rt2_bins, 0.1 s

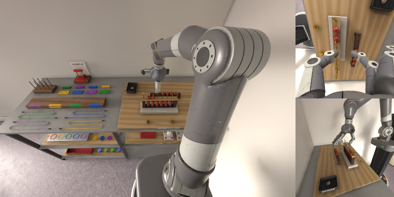R 580 -5 221, 6 -1 -100, 99 -14 6, 37, tips 0 -31 176, 30 119 162, 0 29 178, -30 119 162. Base. Camera 16 146 773, 65 -10 -76, -15 -99 0

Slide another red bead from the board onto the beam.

0 137 118 122 128 128 128 193 128 128 128 128 129 127 128 128 128 128 129 127 128 128 128
